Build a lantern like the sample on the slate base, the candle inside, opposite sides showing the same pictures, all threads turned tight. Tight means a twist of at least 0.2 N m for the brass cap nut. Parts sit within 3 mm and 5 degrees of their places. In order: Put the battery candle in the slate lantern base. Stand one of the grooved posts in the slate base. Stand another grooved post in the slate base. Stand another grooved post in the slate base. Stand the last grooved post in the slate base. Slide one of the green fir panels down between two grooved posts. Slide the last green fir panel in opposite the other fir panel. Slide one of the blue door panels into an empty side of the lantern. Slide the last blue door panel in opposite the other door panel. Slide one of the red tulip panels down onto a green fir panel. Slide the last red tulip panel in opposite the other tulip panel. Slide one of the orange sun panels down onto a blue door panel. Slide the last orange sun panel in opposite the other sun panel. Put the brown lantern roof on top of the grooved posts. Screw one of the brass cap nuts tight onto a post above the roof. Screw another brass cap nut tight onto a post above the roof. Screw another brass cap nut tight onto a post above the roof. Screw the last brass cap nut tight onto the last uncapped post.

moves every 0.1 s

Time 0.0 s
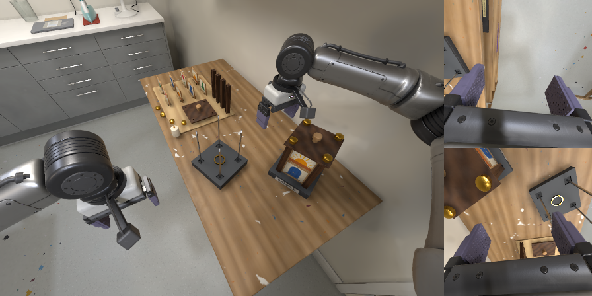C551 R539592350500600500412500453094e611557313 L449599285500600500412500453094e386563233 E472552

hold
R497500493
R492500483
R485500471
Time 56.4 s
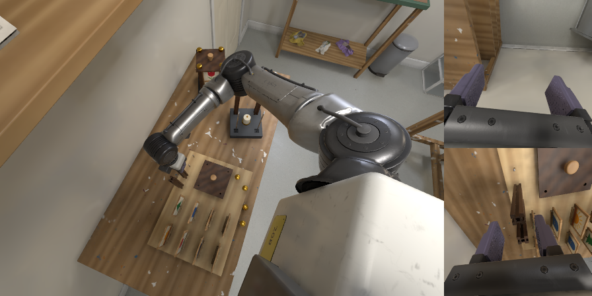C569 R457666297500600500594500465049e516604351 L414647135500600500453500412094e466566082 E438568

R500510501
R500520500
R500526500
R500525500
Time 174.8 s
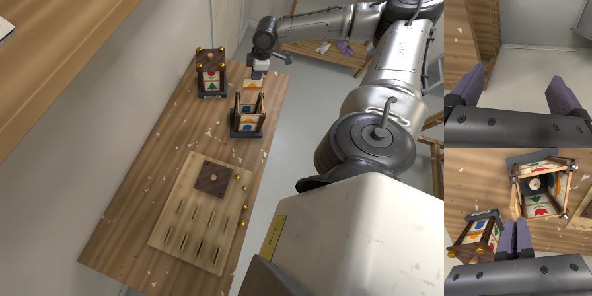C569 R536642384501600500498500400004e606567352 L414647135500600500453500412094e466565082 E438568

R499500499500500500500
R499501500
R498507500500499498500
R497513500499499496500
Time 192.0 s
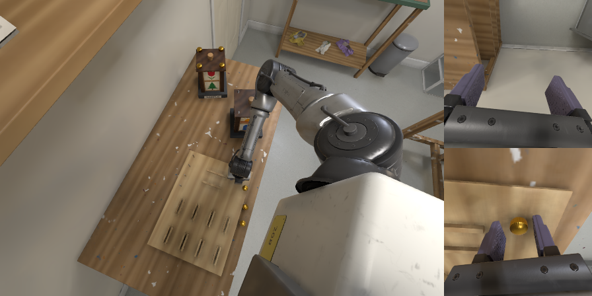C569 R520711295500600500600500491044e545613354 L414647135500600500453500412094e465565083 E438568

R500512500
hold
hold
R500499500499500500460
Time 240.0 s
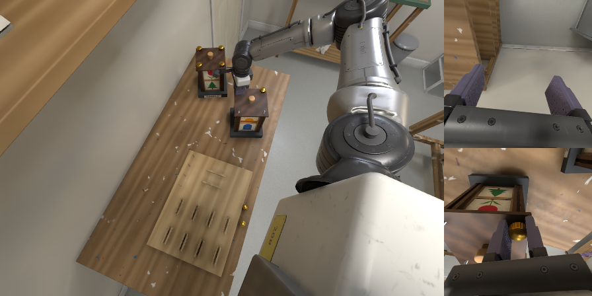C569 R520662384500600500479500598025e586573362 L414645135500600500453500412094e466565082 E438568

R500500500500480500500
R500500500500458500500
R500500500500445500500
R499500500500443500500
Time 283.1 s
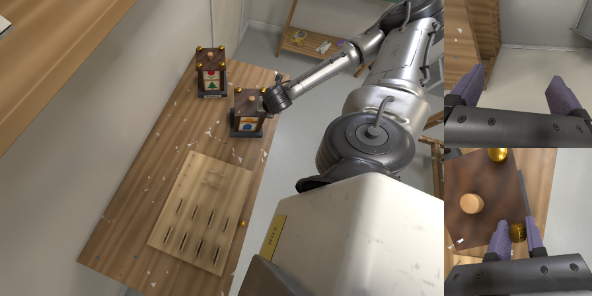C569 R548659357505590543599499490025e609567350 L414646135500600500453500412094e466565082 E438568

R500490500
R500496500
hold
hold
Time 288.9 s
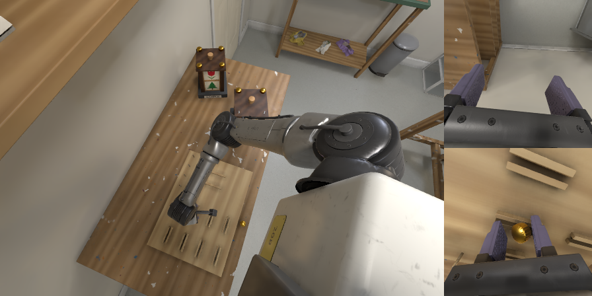C569 R470709255509600501515500401039e508634319 L414646135500600500453500412094e466565082 E438568

hold
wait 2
R501489499
R501476499
R500470500501502499500
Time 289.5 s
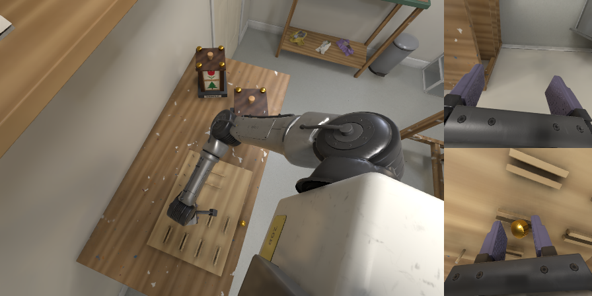C569 R470704255509600501515500401040e507633321 L414646135500600500453500412094e466565082 E438568

R500474501501506498500
R501484500500512496500e498496503
R501491500500516494500
R501495501500518494500
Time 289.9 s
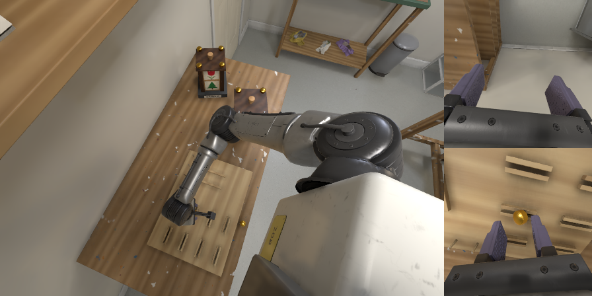C569 R470697255514599500500500400040e507631322 L414646135500600500453500412094e466565082 E438568

R502496500499518494500
R503497501499519494500
R502496501499519494500
R502496501498518494500
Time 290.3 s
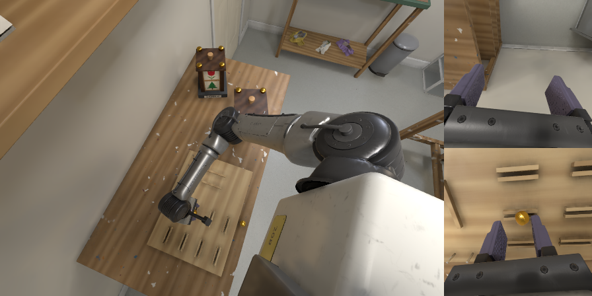C569 R471695255521598495476500403040e509633322 L414646135500600500453500412094e466565082 E438568

R502497501498518494500
R502498502498519494500
R502497502497519494500
R502498502496518494500
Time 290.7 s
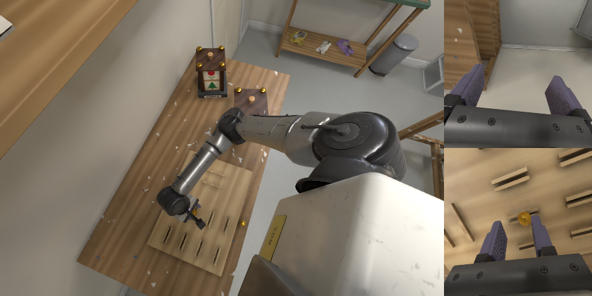C569 R472694256527595484448500414040e514635323 L414646135500600500453500412094e466565082 E438568

R502498502496518495500e511502506
R502499502496518495500
R502499502496518496500
R502500502495519496500
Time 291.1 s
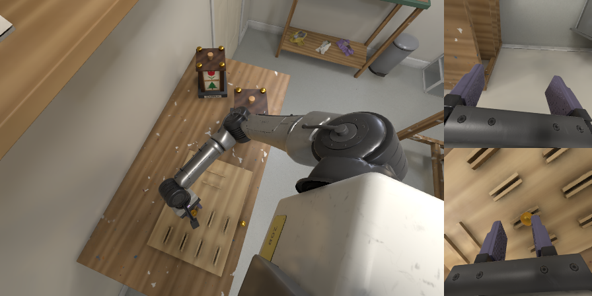C569 R473693257528592473430500428040e519636325 L414646135500600500453500412094e466565082 E438568

R502500502495519496500
R501501502495518496500
R500501502495518497500
R500501502494519497500
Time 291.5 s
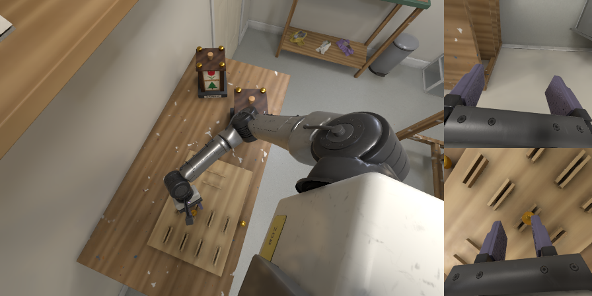C569 R473693258523588458412500452040e526639327 L414646135500600500453500412094e466565082 E438568

R501502502494519497500
R501502501494518498500
R500502501494518499500
R499503501494518499500
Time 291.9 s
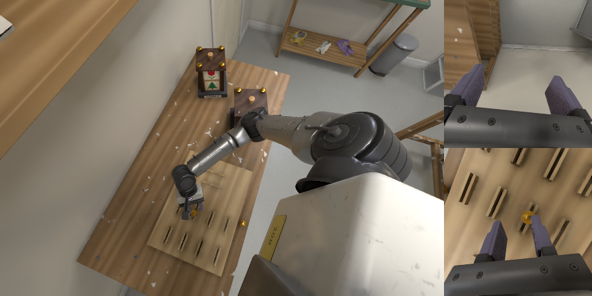C569 R474694258513583445403500477040e535641328 L414646135500600500453500412094e466565082 E438568

R499503501494519499500
R498503501494519500500
R499503501494518500500e521503501
R499503500493518501500
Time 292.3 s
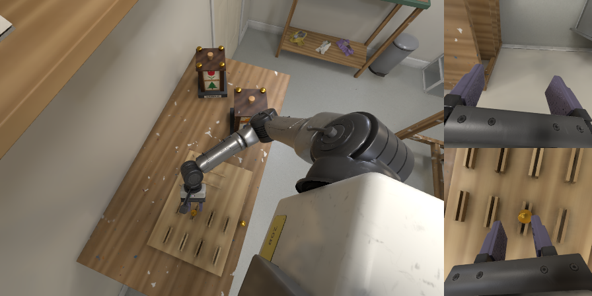C569 R473695259498578437400500504040e543643328 L414646135500600500453500412094e466565082 E438568

R498503500493518501500
R498504500494518501500
R497505500495517501500
R499511500496512501500
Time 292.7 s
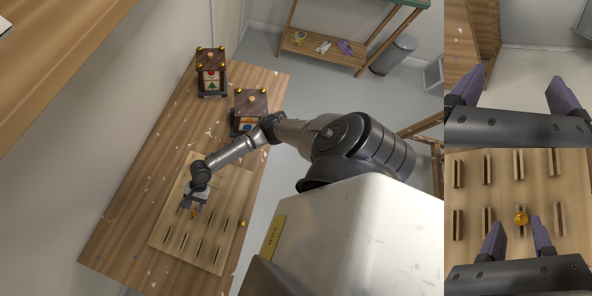C569 R472697259482572433404500526040e552645326 L414646135500600500453500412094e466565082 E438568

R499516501498506501500
R499512500
hold
hold
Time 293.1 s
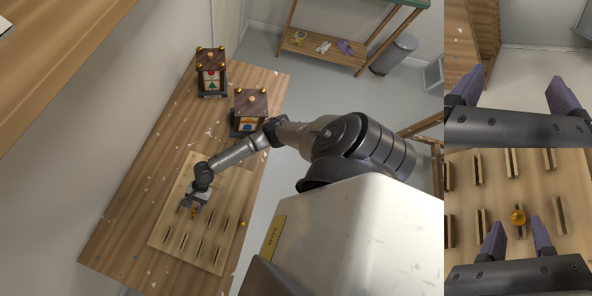C569 R472701259476570433406500534040e554646324 L414646135500600500453500412094e466565082 E438568

hold
R498507493
R495514486501501499500
R495516484
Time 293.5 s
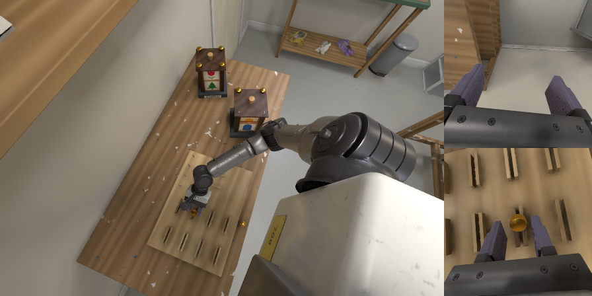C569 R470705255476571434406501535040e552648321 L414646135500600500453500412094e466565082 E438568

R496512488
R498507495
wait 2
R500500500500500500460
R500500500
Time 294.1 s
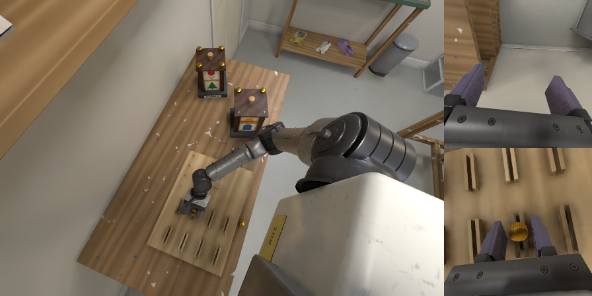C569 R470707253476571434406501535040e551649318 L414646135500600500453500412094e466565082 E438568

hold
hold
hold
hold
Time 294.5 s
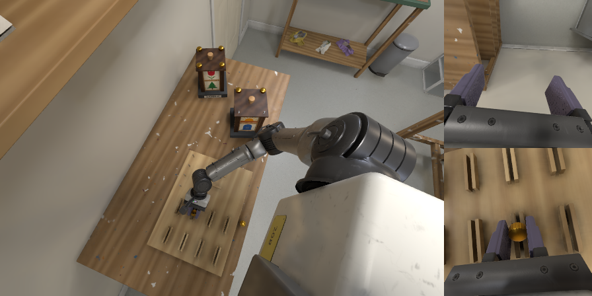C569 R470707253476571434406501535026e551649318 L414646135500600500453500412094e466565082 E438568

hold
hold
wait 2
R500489501501499500500
R501479502501497500500
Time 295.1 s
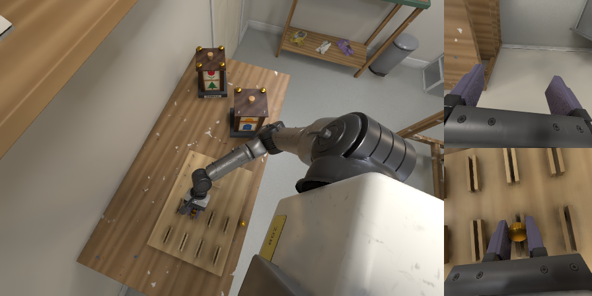C569 R470705253476571434406500534025e551649318 L414646135500600500453500412094e466565082 E438568

R505476507502491500500e494489518
R509480512503486499500
R512482518504482499500
R514484520504480499500
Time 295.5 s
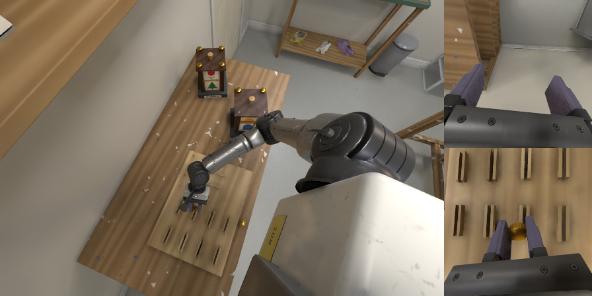C569 R474696259491575434401500514025e548644326 L414646135500600500453500412094e466565082 E438568

R516485521505480499500
R516486522505481499500
R516487522505481500500
R516488523504480501500
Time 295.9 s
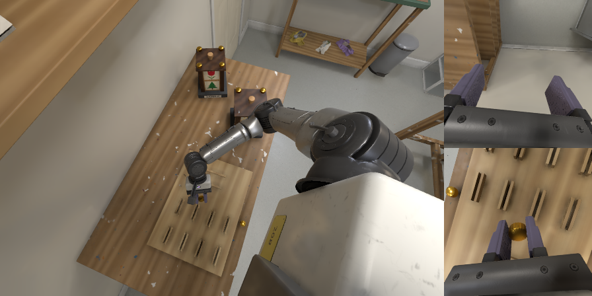C569 R480691267506579439401500490025e546637335 L414646135500600500453500412094e466565082 E438568

R516488523504480501500
R516488524505480501500
R516488524505481501500
R516488523504481501500
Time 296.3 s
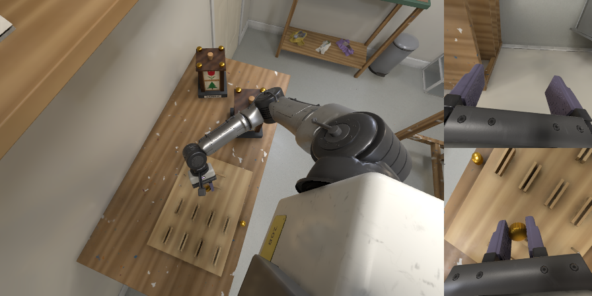C569 R486686276521583448407500462025e545631341 L414646135500600500453500412094e466565082 E438568

R516489524504481502500
R516489524504480502500
R517490524504480503500
R516490524504480503500
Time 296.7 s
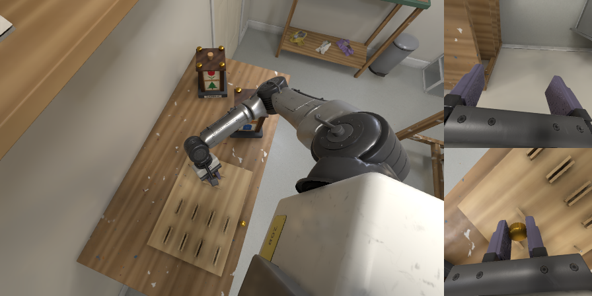C569 R494681288532587462424500435025e547625347 L414646135500600500453500412094e466565082 E438568

R517489524504481503500
R516489524504481503500
R516490524503481503500
R516490523503480503500
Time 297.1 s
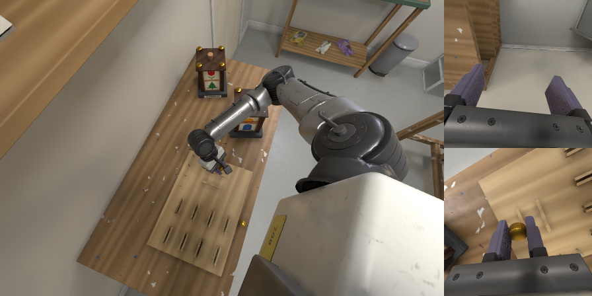C569 R500677296536590474442500419025e550618352 L414646135500600500453500412094e466565082 E438568

R516490523502480504500
R516490524502481505500
R517490524502481504500
R517490523502481504500
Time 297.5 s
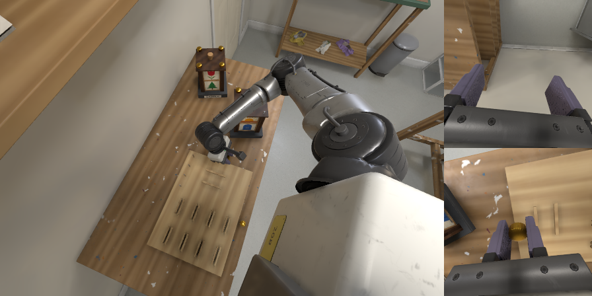C569 R508673307535593489470500405025e556611356 L414646135500600500453500412094e466565082 E438568

R515490523501481504500
R515491523501481505500
R516491523501481505500
R517491522500480505500
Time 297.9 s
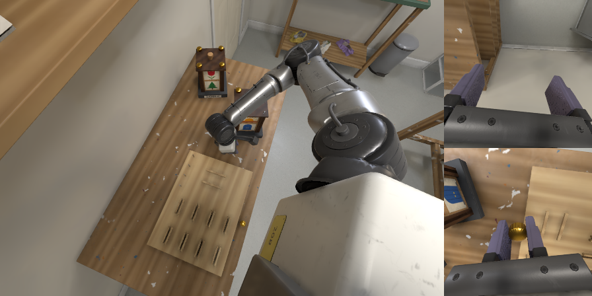C569 R515669317530595500497500400025e565602360 L414646135500600500453500412094e466565082 E438568

R516491523500480504500
R516491523500481504500
R516490522499481504500
R517491522499481505500
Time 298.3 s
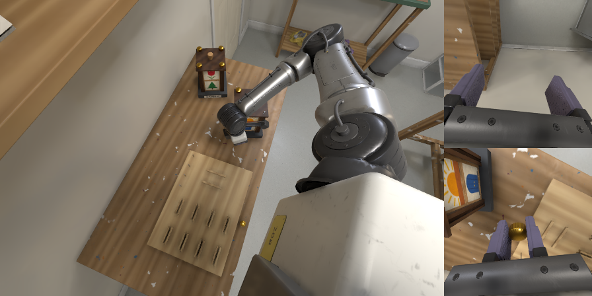C569 R521665326523597506526500403025e575592362 L414646135500600500453500412094e466565082 E438568

R517491521499481505500
R517491521498481504500
R517491521498480504500
R517492522498481504500
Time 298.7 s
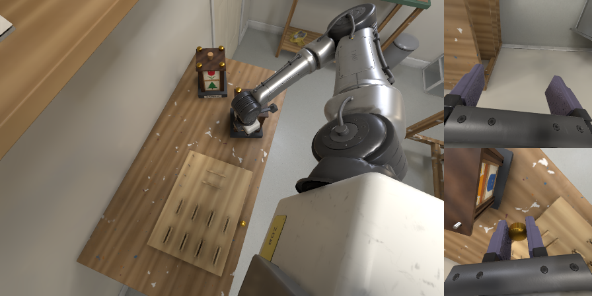C569 R528661335515598509551500414025e587580361 L414646135500600500453500412094e466565082 E438568

R518492521497481504500
R518492521497481504500
R518492521497480504500
R518492520497480503500
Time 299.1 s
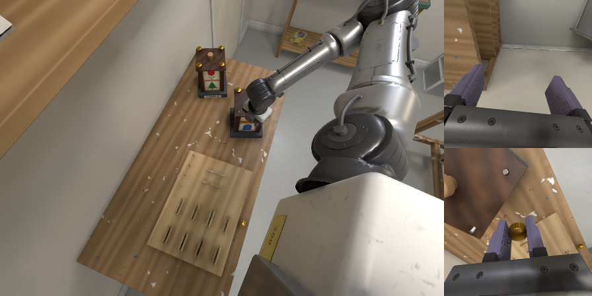C569 R536658343507599508573500432025e597567357 L414646135500600500453500412094e466565082 E438568

R518492520496481503500
R518493520496481503500e519476488
R518494521496480503500
R518495519496481502500
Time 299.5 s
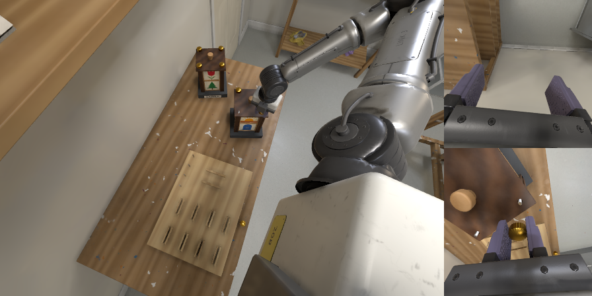C569 R543656352501600503589500454025e604557353 L414646135500600500453500412094e466565082 E438568

R516498516496484501500
R511500511497488501500
R506501506
R502501502500498500500
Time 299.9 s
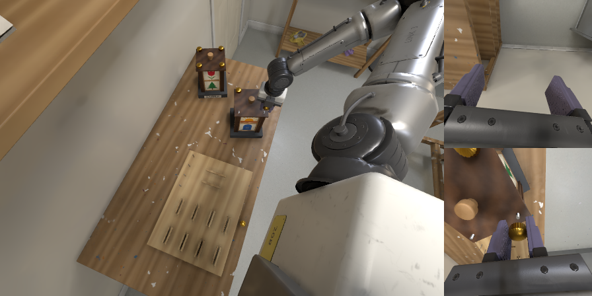C569 R548656356500600500594500467025e607553351 L414646135500600500453500412094e466565082 E438568

hold
hold
R500506499
R499512499
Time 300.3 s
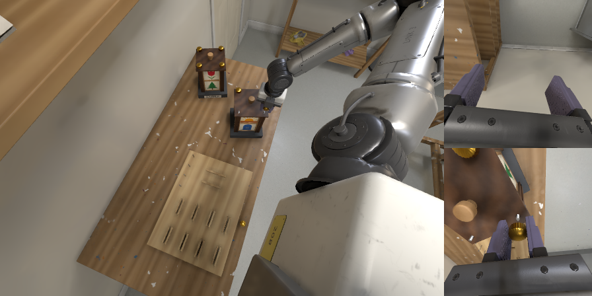C569 R548657356500600500594500467025e606553351 L414646135500600500453500412094e466565082 E438568

R499513500
R499509500
R500507501
R500506500
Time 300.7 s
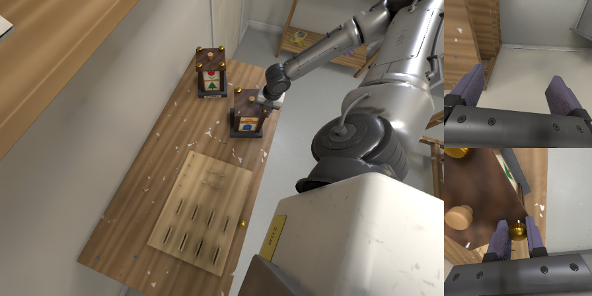C569 R547661356500600500594500467025e604556353 L414646135500600500453500412094e466565082 E438568

R500506500
R500505500
R500503500
hold
hold
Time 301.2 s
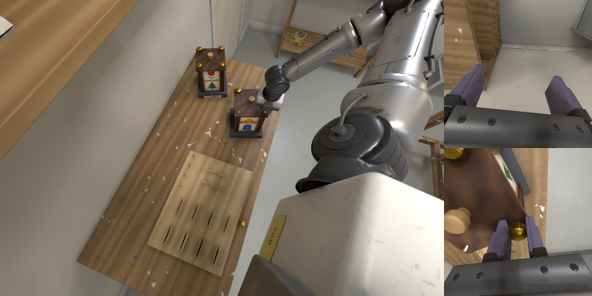C569 R547663356500600500594500467025e604557353 L414646135500600500453500412094e466565082 E438568

R500501500500521500500
R500501500500543500500
R500501500500555500500
R499501500500556500500
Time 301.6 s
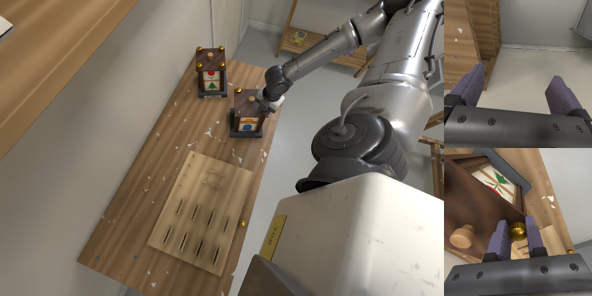C569 R547663356500600500576500435025e604558353 L414646135500600500453500412094e466565082 E438568

R499501500500556500500e503503499
R499501500500556501500
R499501500500556500500
R499501500500556500500
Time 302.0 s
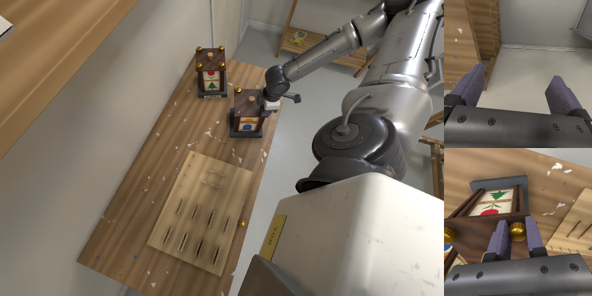C569 R547663356500600500506500400025e605558353 L414646135500600500453500412094e466565082 E438568

R499501501500556500500
R499501501500556500500
R499501501501556500500e503503499
R499501501501556500500
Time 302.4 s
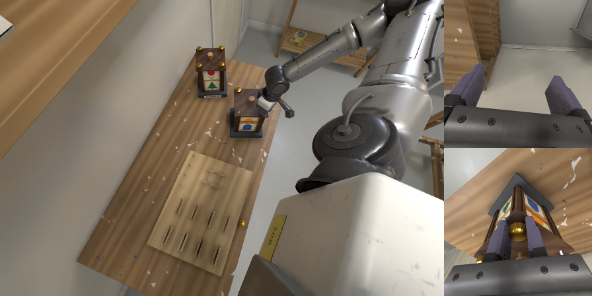C569 R547663356500600500427500432025e605559352 L414646135500600500453500412094e466565082 E438568

R499501501500556500500
R500501501500556500500
R500501501501556500500
R500501501501556500500
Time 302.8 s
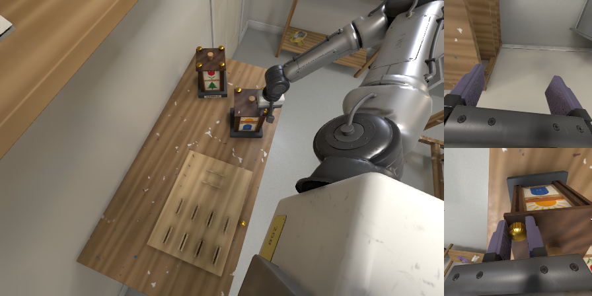C569 R547663356500600500400500504025e606559352 L414646135500600500453500412094e466565082 E438568

R500501501500556500500e502504499
R500501501500556500500
R500501501500556500500
R500501501500552500500
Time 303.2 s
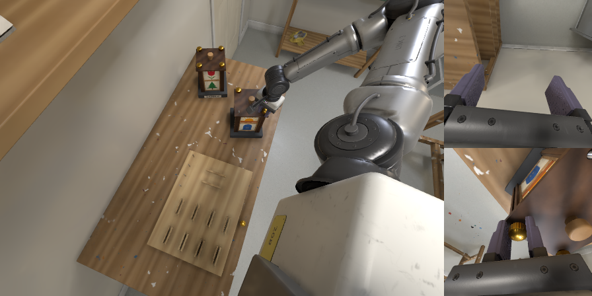C569 R547663356500600500433500574025e606560352 L414646135500600500453500412094e466565082 E438568

R500501501500534500500
R500501501500514500500
hold
hold
